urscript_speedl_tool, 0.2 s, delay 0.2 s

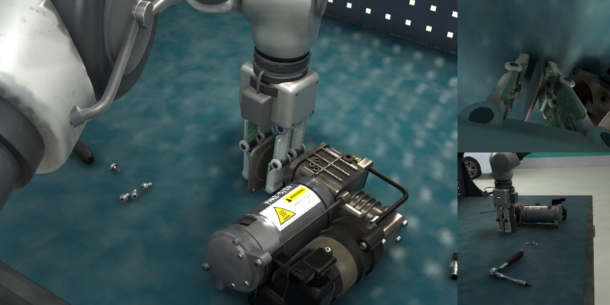R 68 552 697, -1 100 1, 74 2 -68, 26. Camera 576, 2 61 80, 100 -3 0

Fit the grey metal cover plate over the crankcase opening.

speedl(in_tool([0.000, 0.000, 0.000, 0.00, 0.00, 0.00]), a=5)
rq_move(225)
